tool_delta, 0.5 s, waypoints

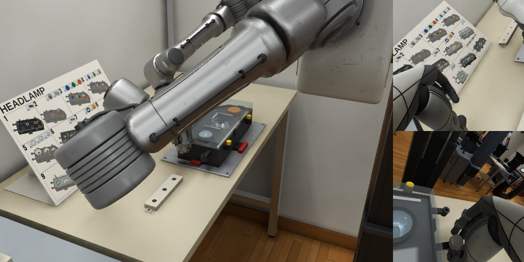R -50 612 1072, -1 100 0, 46 1 -89, 26, tips 15 28 134, 26 70 136, 7 71 135, -11 43 71. L -203 551 898, 0 100 0, 59 0 -81, 13, tips 16 -30 122, 18 -72 123, 7 -47 80, -11 -44 71. Base. Camera 694, 0 47 88, 100 1 0

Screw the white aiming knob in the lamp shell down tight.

R499502499499501425477t501515497i499492498m500492498r500500498 L499501500500500500499t500500500i500500500m500500499r500500500 B500500500
